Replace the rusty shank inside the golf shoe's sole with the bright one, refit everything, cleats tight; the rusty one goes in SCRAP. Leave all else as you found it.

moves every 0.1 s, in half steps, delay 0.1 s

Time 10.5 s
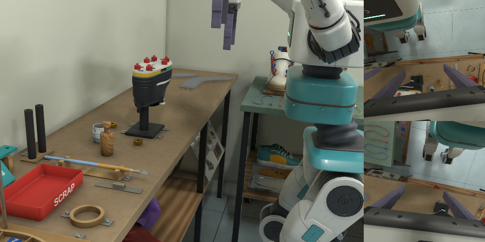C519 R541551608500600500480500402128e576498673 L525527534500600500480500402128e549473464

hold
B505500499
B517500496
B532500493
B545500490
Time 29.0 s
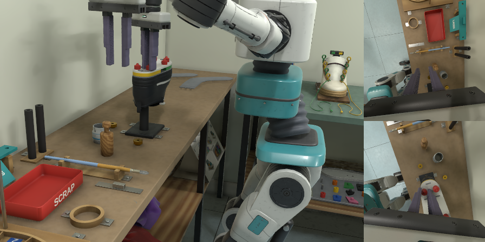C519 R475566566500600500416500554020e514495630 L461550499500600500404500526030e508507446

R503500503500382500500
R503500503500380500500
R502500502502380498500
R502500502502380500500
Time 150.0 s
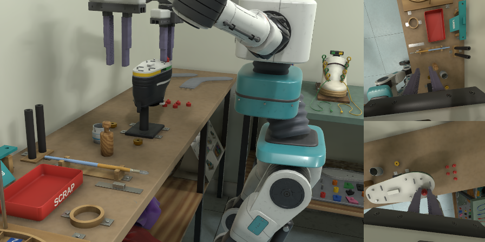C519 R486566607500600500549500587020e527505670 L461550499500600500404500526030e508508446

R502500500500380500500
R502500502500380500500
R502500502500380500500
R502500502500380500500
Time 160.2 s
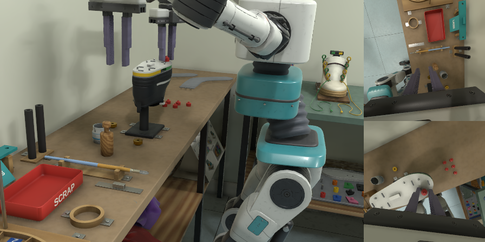C519 R486565607500600500580500561029e531494667 L461550500500600500404500526030e508508447

R500500500500600500471
R500500500500556500500
hold
hold
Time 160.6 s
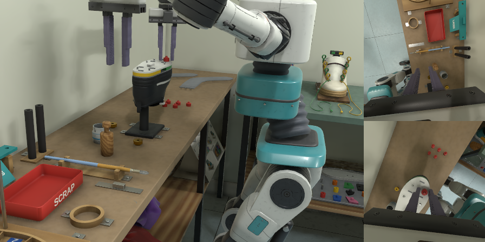C519 R486565607500600500600500507029e533490666 L461550500500600500404500526030e508508447

hold
hold
R500500500500480500500
R500500500500436500500
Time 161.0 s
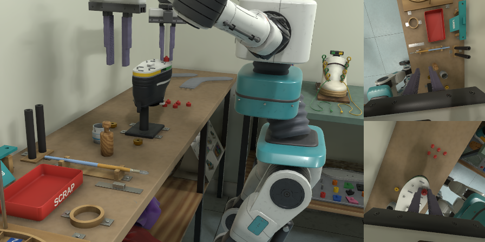C519 R487565607500600500600500509020e533490666 L461550500500600500404500526030e508508447

R500500500500398500500e494518508
R500500500500382500500
R500500500500380500500
R500500500500380500500
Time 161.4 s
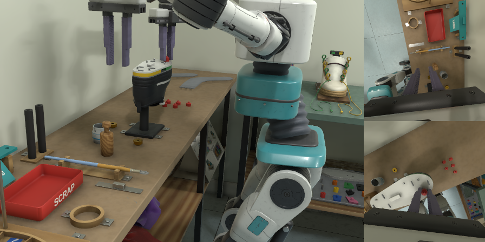C519 R486565607500600500566500575020e531494667 L461550499500600500404500526030e508508446

R500500500500380500500
R500500502500382500500e493520506
R502500502500382500500
R502500502500380500500
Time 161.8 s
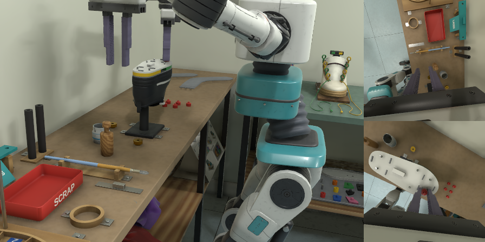C519 R486565607500600500483500599020e529499669 L461550499500600500404500526030e508508446

R500500502500380500500
R500500502500380500500
R500500502500380500500e494516501
R501500504500382500500
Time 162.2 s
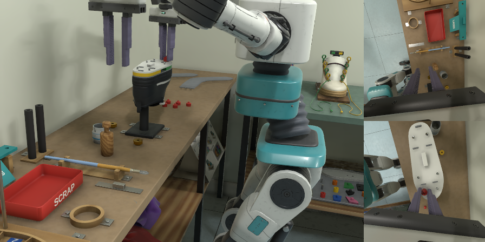C519 R486565607500600500412500548020e527505670 L461550499500600500404500526030e508508446

R501500504502382500500
R501500504502380500500
R498500502500380500500
R498500502500380500500e496512501
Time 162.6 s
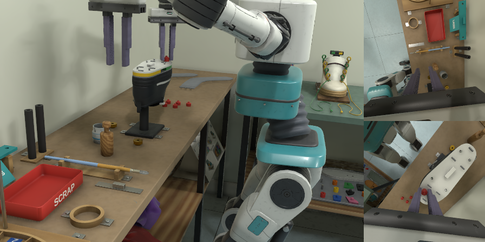C519 R487565607500600500408500461020e526509670 L461550499500600500404500526030e508508446

R498500502500382500500
R498500502500382502500
R498500502500380502500
R498500502500380500500
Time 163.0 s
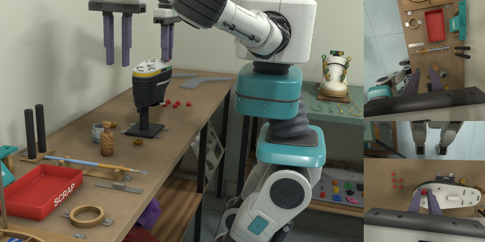C519 R487565607500600500472500404020e525512670 L461550499500600500404500526030e508508446

R498500500500400500500
R498500500500446500500
hold
R498500500500498500500
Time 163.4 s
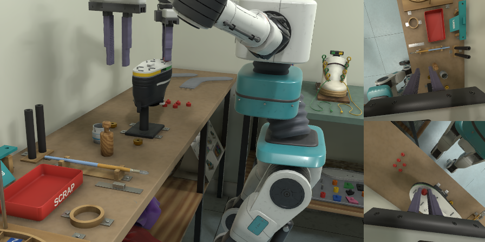C519 R487565607500600500530500404020e523516670 L461550500500600500404500526030e508508446

hold
hold
R498500500500502500510
R498500500498502500509
hold
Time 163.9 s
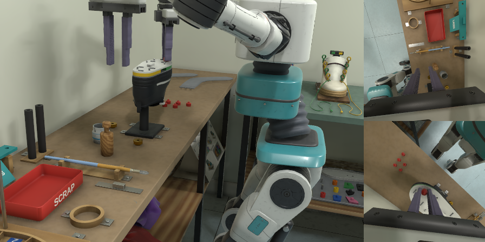C519 R487565607500600500530500405020e523516670 L461550499500600500404500526030e508508446

R500500500500500500500
R500500498500518500500e506474499
R500500498500564500500e513458501
R500500502500604500500
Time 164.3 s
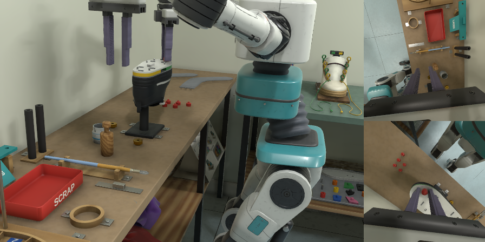C519 R486565607500600500525500403029e524514670 L461550500500600500404500526030e508508446

R500500502500618500500
R500500500500620500500
R500500498500620500500e508476498
R500500500500618500500
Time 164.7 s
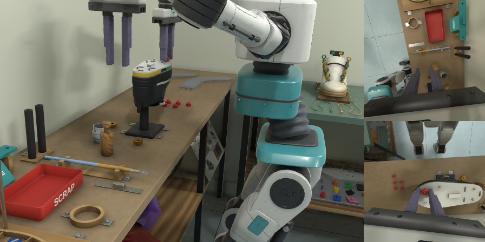C519 R486565607500600500445500416029e526508670 L461550500500600500404500526030e508508446

R500500500500618500500
R500500500500620500500
R500500500500620500500e510476498
R500500500500620500500
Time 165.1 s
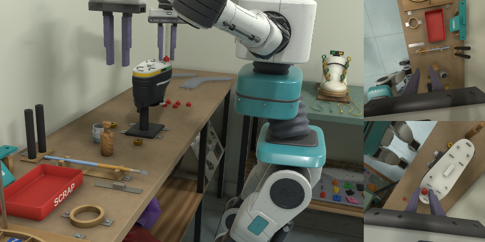C519 R486565607500600500400500491029e527504670 L461550500500600500404500526030e508508446

R500500500500618500500
R500500500500618500500
R500498500500620502500
R500500500500620500500
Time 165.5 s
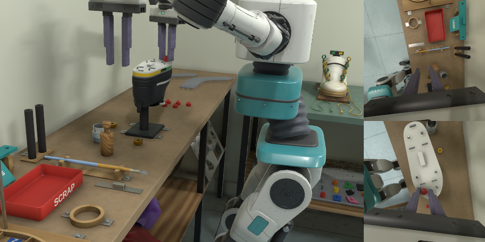C519 R486565607500600500430500572029e529499669 L461550500500600500404500526030e508508447

R500500500500620500500
R500500500500620500500
R500500500500618500500
R500500500500618500500
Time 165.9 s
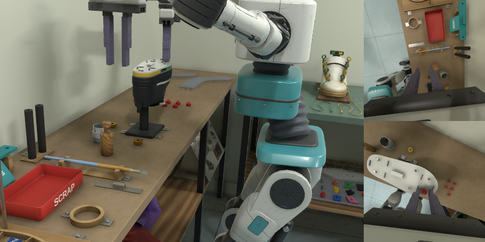C519 R486565607500600500513500599029e531495668 L461550500500600500404500526030e508508447

R500500500500620500500
R500500500502620500500e511468485
R500500500502618500500
R500498500500600500471
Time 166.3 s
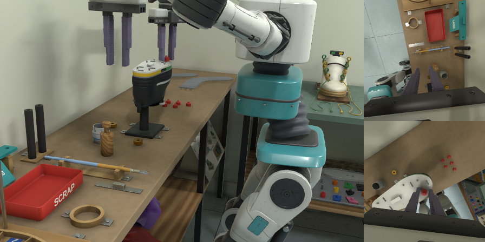C519 R486565607500600500586500551029e533489665 L461550500500600500404500526030e508508447

R500500500500554500500
R500500500500516500500
hold
hold
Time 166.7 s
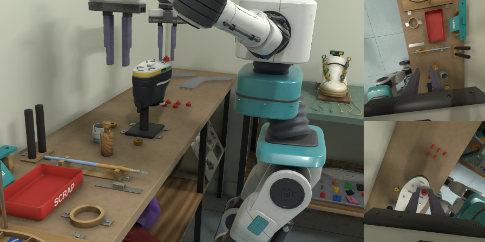C519 R486565607500600500600500507023e534486663 L461550500500600500404500526030e508508446

hold
R500500500500482500500
R500500500500436500500
R500498500500396500500
